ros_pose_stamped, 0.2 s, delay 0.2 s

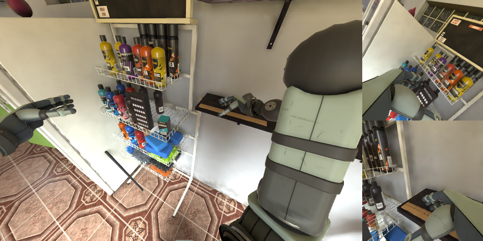R 439 -419 222, 60 54 -58, 72 -69 11, 81, tips 13 -11 103, 18 89 104, 3 90 105, -12 87 103. L 494 82 359, 24 -97 -6, -97 -24 8, 81, tips 13 10 103, 18 -89 104, 3 -89 105, -11 -90 102. Camera 127 -42 524, 67 -37 -64, -48 -88 0
right_pose: {position: {x: 0.4393, y: -0.4191, z: 0.2216}, orientation: {x: -0.808, y: -0.372, z: -0.437, w: 0.136}}
right_gripper: {position: 0.0806}
right_thumb: {thumb_x: 0.0126, thumb_y: -0.0106, thumb_z: 0.1032}
right_index: {index_x: 0.0178, index_y: 0.0890, index_z: 0.1043}
right_middle: {middle_x: 0.0034, middle_y: 0.0897, middle_z: 0.1053}
right_ring: {ring_x: -0.0118, ring_y: 0.0875, ring_z: 0.1031}
left_pose: {position: {x: 0.4944, y: 0.0822, z: 0.3588}, orientation: {x: 0.591, y: -0.425, z: 0.522, w: 0.445}}
left_gripper: {position: 0.0806}
left_thumb: {thumb_x: 0.0126, thumb_y: 0.0103, thumb_z: 0.1033}
left_index: {index_x: 0.0178, index_y: -0.0890, index_z: 0.1043}
left_middle: {middle_x: 0.0033, middle_y: -0.0895, middle_z: 0.1053}
left_ring: {ring_x: -0.0106, ring_y: -0.0901, ring_z: 0.1021}

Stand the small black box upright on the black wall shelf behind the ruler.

right_pose: {position: {x: 0.4957, y: -0.3441, z: 0.2099}, orientation: {x: -0.828, y: -0.365, z: -0.400, w: 0.146}}
right_thumb: {thumb_x: 0.0125, thumb_y: -0.0103, thumb_z: 0.1033}
right_middle: {middle_x: 0.0033, middle_y: 0.0896, middle_z: 0.1053}
right_ring: {ring_x: -0.0104, ring_y: 0.0897, ring_z: 0.1021}
left_pose: {position: {x: 0.4960, y: 0.0838, z: 0.3578}, orientation: {x: 0.591, y: -0.424, z: 0.522, w: 0.445}}
